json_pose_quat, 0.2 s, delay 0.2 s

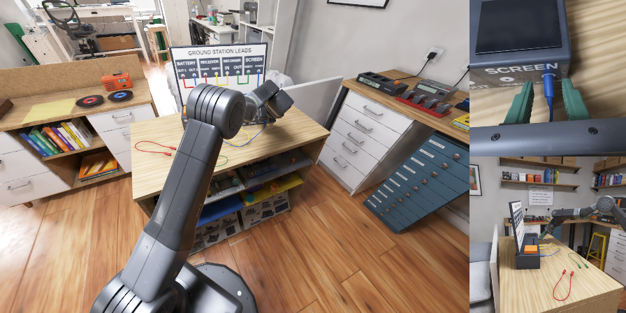R 121 -806 54, 44 -53 -73, -77 -64 0, 34. Base. Head -60 45. Camera -130 -75 540, 36 -61 -71, -87 -50 0
{"arm": {"position": [0.121, -0.806, 0.054], "rotation": [0.156, 0.841, -0.396, 0.334], "gripper": 0.034}, "base": [0.000, 0.000, 0.000], "head": [-1.046, 0.784]}

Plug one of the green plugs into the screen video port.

{"arm": {"position": [0.127, -0.757, 0.081], "rotation": [0.126, 0.876, -0.318, 0.341]}}
